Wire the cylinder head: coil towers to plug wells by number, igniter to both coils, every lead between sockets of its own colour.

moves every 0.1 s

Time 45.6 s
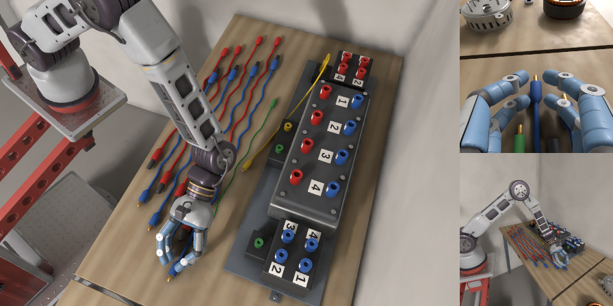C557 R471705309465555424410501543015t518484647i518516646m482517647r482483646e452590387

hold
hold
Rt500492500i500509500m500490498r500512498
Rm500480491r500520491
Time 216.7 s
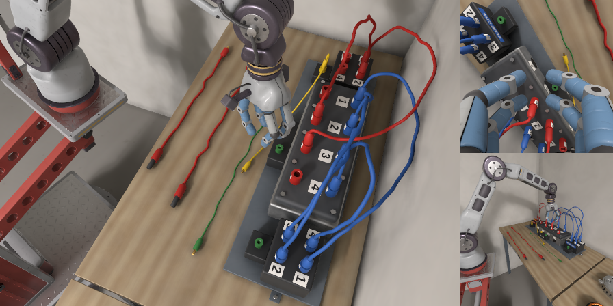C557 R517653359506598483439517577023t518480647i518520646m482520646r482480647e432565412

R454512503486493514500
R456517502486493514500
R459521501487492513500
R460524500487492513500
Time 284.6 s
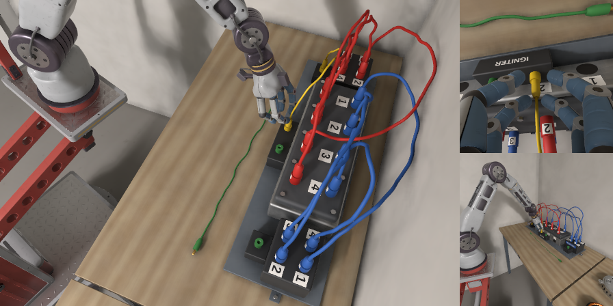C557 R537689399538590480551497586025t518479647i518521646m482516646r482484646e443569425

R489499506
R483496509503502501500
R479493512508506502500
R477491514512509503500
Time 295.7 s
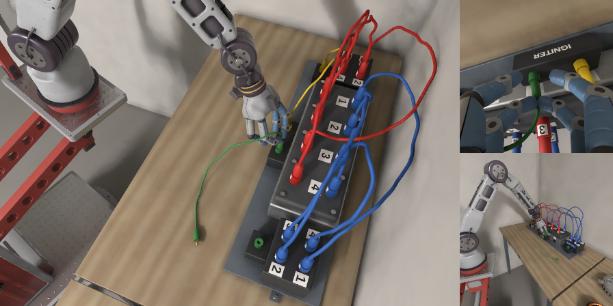C557 R530691382538589476563495578032t518475647i518524647m482508643r482493642e441569419

R499504500
R499501500
R500498500
R500497500
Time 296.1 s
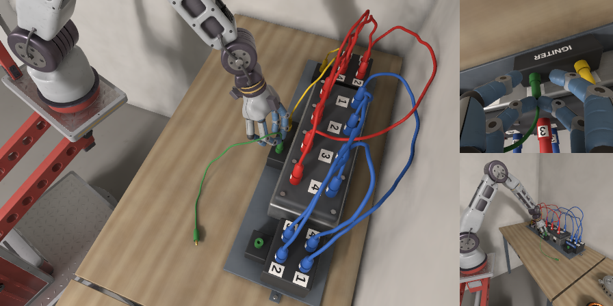C557 R530690382537590476563495578032t518475647i518524647m482508643r482493642e441569419

hold
R500498500
hold
hold
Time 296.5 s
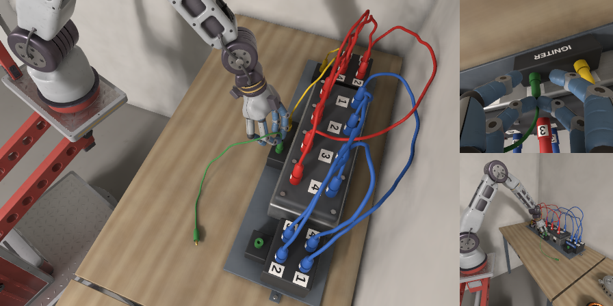C557 R530690382536590476563495578032t518475647i518524647m482507643r482493643e441569419

Rt500503500i500496500m500507504r500492504
Rt500502500i500497499m500504503r500495503
R499499501t500507498i500490497m500497499r500503500
R498500502t500503500i500498500m500510501r500490502
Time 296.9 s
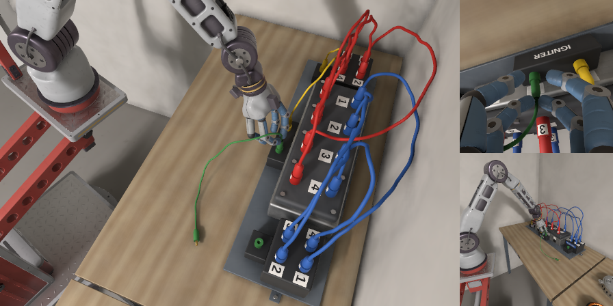C557 R530690382536590476563495578021t518480646i518518645m482509645r482491645e441568419

R495499504
R491498507t500499501
R485497510499498502500
R482496512497494505500r500499500
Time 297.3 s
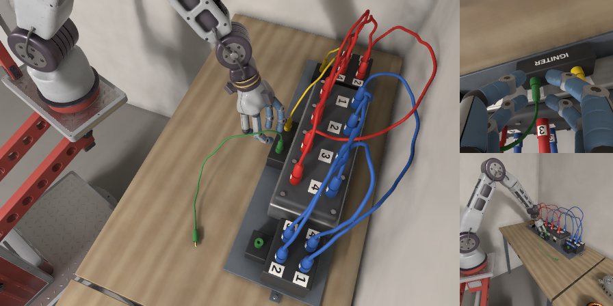C557 R525689385535590476562497579023t518480646i518520646m482520646r482480647e438567420

R480496508495490509500
R480497501493488511500
R481499492492487513500
R483499487492486513500
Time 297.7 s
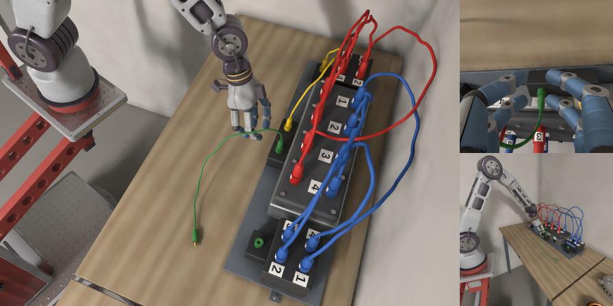C557 R517688385525593473546513588023t518480647i518520646m482520646r482480647e435565422

R485500483492486513500
R485500482493486513500
R486501482492486513500
R486500482492486512500
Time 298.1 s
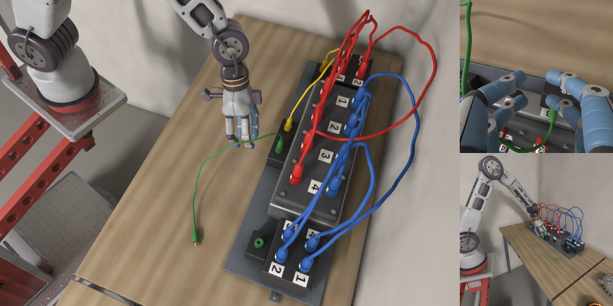C557 R511688378514594468524528593023t518480647i518520646m482520646r482480647e435565420

R487501482492486512500
R487500481492486513500
R488501481492486513500
R488501481492487513500
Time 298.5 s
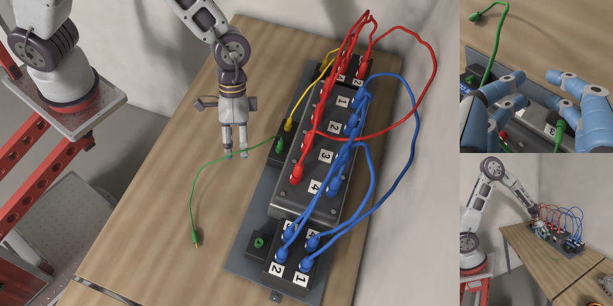C557 R505688370505592460499540592023t518480647i518520646m482520646r482480647e436566419

R488501481492487513500
R489501482492486513500
R489500482492486512500
R489501482492486512500
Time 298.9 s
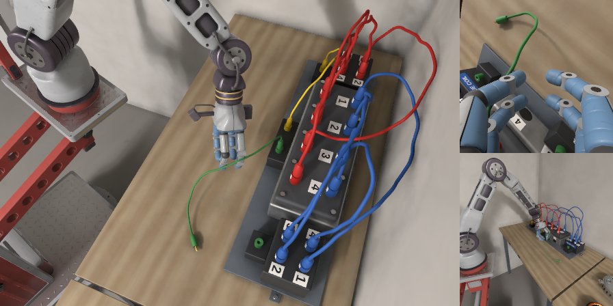C557 R500688363498587451474546585023t518480647i518520646m482520646r482480647e438567417

R489501481492486512500
R489502481492486513500
R489501482492486513500
R490501483492486512500
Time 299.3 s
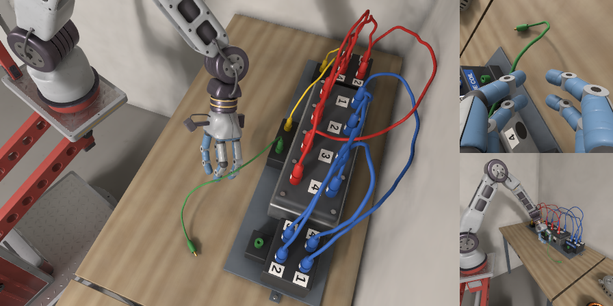C557 R495688355493581442450547572023t518480647i518520646m482520646r482480647e439568416

R490501482492486512500
R490502482492487513500
R490503482492487513500
R490503483492486512500
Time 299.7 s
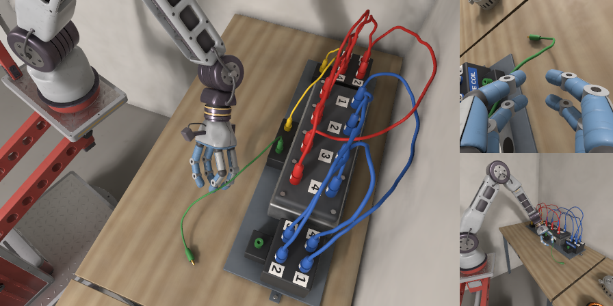C557 R491689348491573433429543556023t518480647i518520646m482520646r482480647e441569414

R489503483492486512500
R490503483492486512500
R490505483492486513500
R490506483492486513500
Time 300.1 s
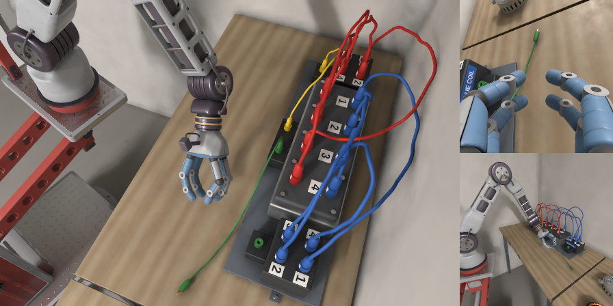C557 R486690341493565424413533536023t518480647i518520646m482520646r482480647e442571411

R491507484492486512500
R491507485492486512500
R491508485492486512500
R491510485492486513500
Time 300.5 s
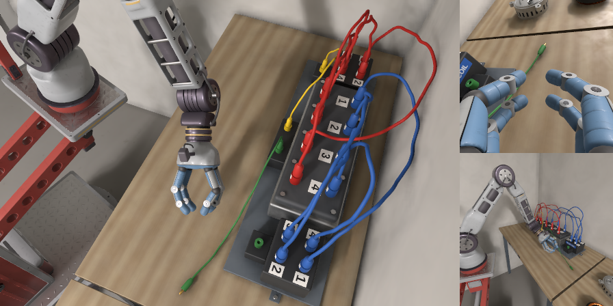C557 R483693334498556417403519515023t518480647i518520646m482520646r482480647e444574407

R492512487492486512500
R493514489492486512500
R496515493493488511500
R498512497495491508500
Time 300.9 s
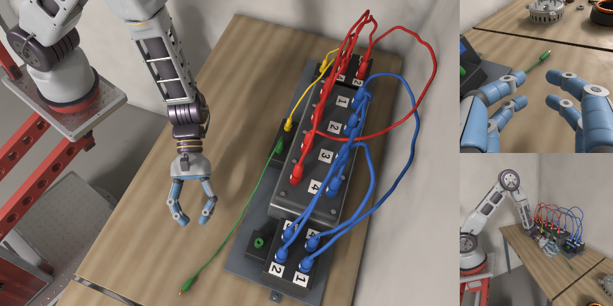C557 R480699330505548413400503496023t518480647i518520646m482520646r482480647e448578402

R500508499497495504500
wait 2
R500499500500500500500
hold
R500500499
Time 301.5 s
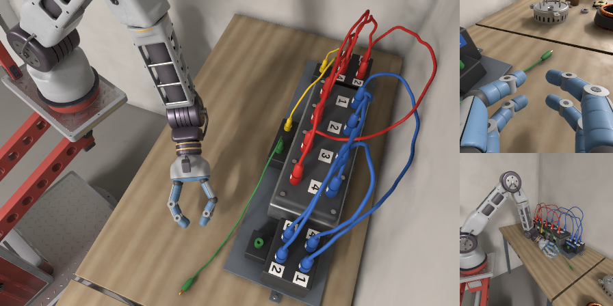C557 R480700330507547412400501493023t518480647i518520646m482520646r482480647e449580401

R500500496500503500500
R500500491500506500500
R501500482500511500500
R500500474500516500500
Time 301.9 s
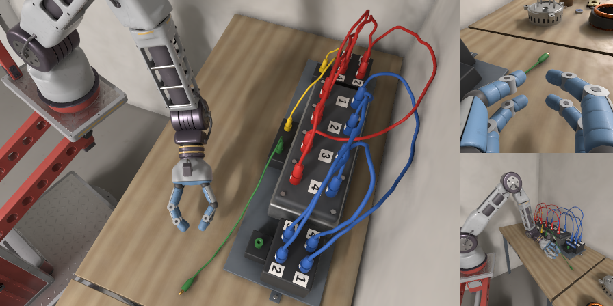C557 R480700327500547412400501501023t518480647i518520646m482520646r482480647e450582400

R501500470500519500500
R501500469500520500500
R502500468500520500500
R502500468500520500500
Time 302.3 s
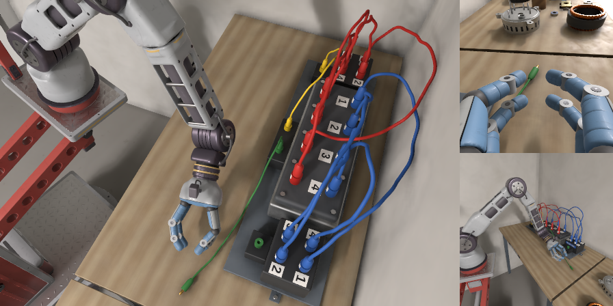C557 R479700314476547415404501528023t518480647i518520646m482520646r482480647e454588393

R502499468500519500500
R501500470500518500500
R501500477500514500500
R500500486500509500500
